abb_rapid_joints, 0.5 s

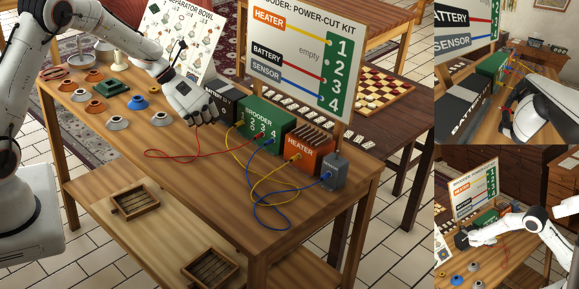R joints -38 37 95 -73 62 135, 678 278 37, 37 15 -91, 38 -93 0, 0, tips 25 52 154, 26 79 157, 9 65 87, -15 62 78, -32 60 71. Torso joints 506. Base. Camera 235 -1037 951, 27 76 -59, 94 -34 0
MoveAbsJ [-38.0,37.0,95.1,-73.2,62.3,134.8], vmax, fine, tool0;
g_MoveTo 0.0;
Set_thumb [24.8,51.9,154.1];
Set_index [26.2,79.0,156.6];
Set_middle [9.1,64.6,87.4];
Set_ring [-14.7,61.9,77.7];
Set_little [-32.0,60.1,70.8];
Set_torso [505.8];
Set_base [0.0,0.0,0.0];

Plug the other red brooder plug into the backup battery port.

MoveAbsJ [-37.4,39.8,89.6,-71.1,64.7,129.6], vmax, fine, tool0;
g_MoveTo 0.2;
Set_thumb [27.3,62.2,149.1];
Set_index [28.0,69.6,151.3];
Set_middle [9.0,64.4,87.5];
Set_ring [-14.6,61.9,78.8];
Set_little [-30.8,59.3,71.8];
Set_base [-0.1,0.1,0.0];
